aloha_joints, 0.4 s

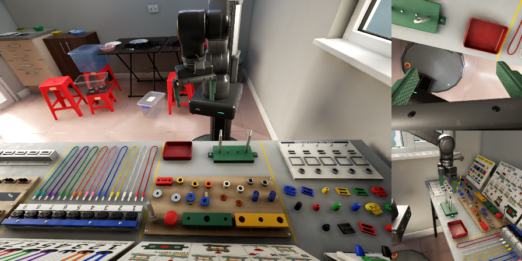R joints -13 16 102 0 63 -23, 430 16 1008, 0 -1 -100, 58 -81 0, 110. Torso joints 435. Base. Camera 929 207 1318, -71 -28 -64, -33 94 -5
[-0.223, 0.277, 1.777, -0.005, 1.093, -0.397, 1.00, 0.435, 0.000, 0.000, 0.000]

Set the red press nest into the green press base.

[-0.478, 0.343, 1.813, -0.003, 0.986, -0.339, 1.00, 0.435, 0.000, 0.000, 0.000]
